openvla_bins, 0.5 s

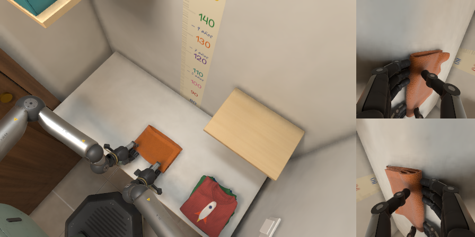R -106 244 1130, 34 -25 90, -50 77 40, 23, tips 0 -21 145, 23 19 146, 0 20 146, -23 20 146. L -222 156 1162, 46 -17 87, 45 -80 -39, 23, tips 0 21 145, 23 -20 146, 0 -20 146, -23 -19 147. Base. Camera 1176, 1 -35 -94

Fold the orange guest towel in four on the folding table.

128 128 129 128 128 128 3 128 139 124 128 122 126 128 122 126 128 122 126 128 129 129 128 128 128 24 128 123 126 128 131 127 128 131 127 128 131 127 128 128 128
